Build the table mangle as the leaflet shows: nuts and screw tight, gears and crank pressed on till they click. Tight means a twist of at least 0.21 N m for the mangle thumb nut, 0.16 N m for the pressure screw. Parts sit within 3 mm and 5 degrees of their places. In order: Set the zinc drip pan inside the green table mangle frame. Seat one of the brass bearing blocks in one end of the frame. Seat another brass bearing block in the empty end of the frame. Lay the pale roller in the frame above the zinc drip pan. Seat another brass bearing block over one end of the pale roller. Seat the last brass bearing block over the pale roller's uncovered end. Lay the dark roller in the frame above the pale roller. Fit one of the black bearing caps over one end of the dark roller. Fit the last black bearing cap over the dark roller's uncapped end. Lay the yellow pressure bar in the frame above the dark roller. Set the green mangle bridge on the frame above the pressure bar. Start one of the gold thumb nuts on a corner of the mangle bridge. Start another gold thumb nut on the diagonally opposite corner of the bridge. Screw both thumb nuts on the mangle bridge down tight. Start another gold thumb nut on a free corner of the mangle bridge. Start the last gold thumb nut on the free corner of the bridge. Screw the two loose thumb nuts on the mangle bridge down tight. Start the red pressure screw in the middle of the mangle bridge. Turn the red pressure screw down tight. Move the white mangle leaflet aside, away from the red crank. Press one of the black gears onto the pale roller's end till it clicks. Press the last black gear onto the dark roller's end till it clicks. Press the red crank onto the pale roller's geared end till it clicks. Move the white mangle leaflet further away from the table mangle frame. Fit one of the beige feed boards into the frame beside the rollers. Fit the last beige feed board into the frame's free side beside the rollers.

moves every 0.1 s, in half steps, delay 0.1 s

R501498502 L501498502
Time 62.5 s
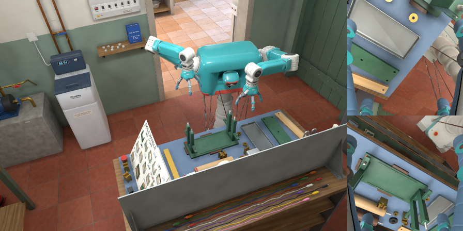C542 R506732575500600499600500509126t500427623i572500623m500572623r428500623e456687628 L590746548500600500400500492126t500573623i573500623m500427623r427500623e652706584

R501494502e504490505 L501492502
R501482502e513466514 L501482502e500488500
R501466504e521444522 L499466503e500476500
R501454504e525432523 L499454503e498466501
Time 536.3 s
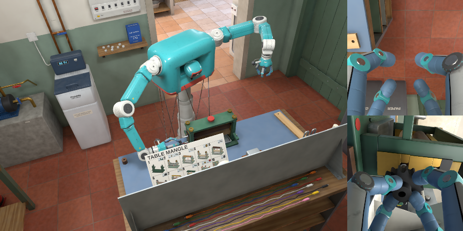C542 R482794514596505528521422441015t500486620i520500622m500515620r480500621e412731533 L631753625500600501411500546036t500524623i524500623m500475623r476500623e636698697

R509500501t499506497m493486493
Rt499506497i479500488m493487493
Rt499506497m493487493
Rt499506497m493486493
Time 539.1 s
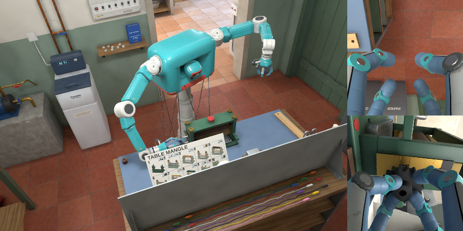C542 R483794515596504529521422441015t500486620i521500623m500515621r482500621e413732532 L631753625500600501411500546036t500524623i524500623m500475623r476500623e636698697

R508500497t499507497m493486492r521500489
Rt499507497m493486492r520500489
Rt499507497m493486492
Rt499507496m493486492r521500489
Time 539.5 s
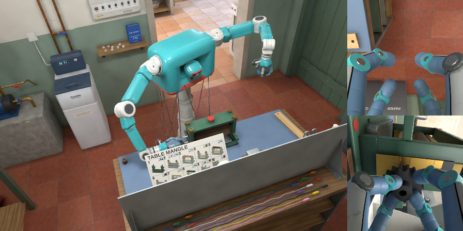C542 R483794515596504529521422441015t500486620i521500623m500515621r482500621e413732532 L631753625500600501411500546036t500524623i524500623m500475623r476500623e636698697

Rt499507496m493486492
Rt499507496m493486492
R508500497t499507496i477500487m493486492r520500489
R510500499t499507496m493486492
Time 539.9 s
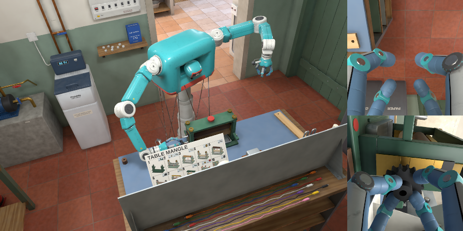C542 R483794515596504529521422441015t500486620i521500623m500515621r482500621e413732532 L631753625500600501411500546036t500524623i524500623m500475623r476500623e636698697

Rt499507497m493486492
Rt499507497m493486492
Rt499507497m493486492
Rt499507496m493486492r521500489
R501498497t499507496m493486492
R501496502t499507496m493486492
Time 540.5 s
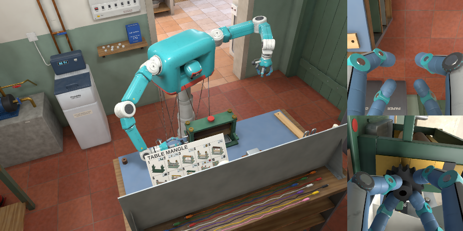C542 R484795515596504529521422441015t500486620i521500623m500515621r482500621e413732532 L631753625500600501411500546036t500524623i524500623m500475623r476500623e636698697

R499496504t499507496m493486492r519500490
R499496504t499507496m493486492
Rt499507496m493487492
Rt499507496m492487492
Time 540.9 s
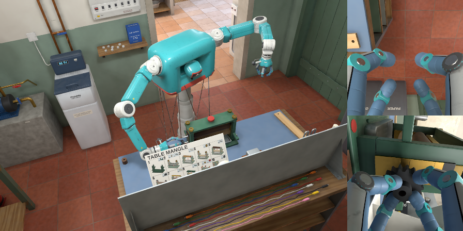C542 R485794516596504528521422441015t500486620i521500622m500515621r481500622e413731532 L632753625500600501411499546036t500524623i524500623m500475623r476500623e636698697

Rt499507496m492487492
R505498502t499507497m492487493
R518496509t499507497m492487493
R530496513t499507496m492487493
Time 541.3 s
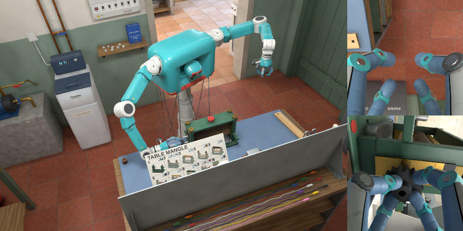C542 R485794516596504528521422441015t500486620i520500622m500514620r481500622e413731532 L632753625500600501411500546036t500524623i524500623m500475623r476500623e636698697

R532496512t499507496m492487493
R529496511t499507496m492487493
R526496508t499507496m492487493
R529496509t499507496m492487493
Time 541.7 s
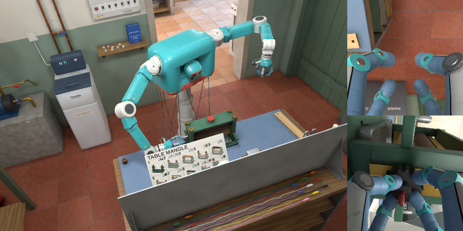C542 R491794518596505528521422441015t500486620i520500622m500514620r481500622e414732532 L632753625500600501411500546036t500524623i524500623m500475623r476500623e636698697

R536496513t499507496m492487493
R541496513t500508495i477500488m500485491r520500490
R539496514
hold
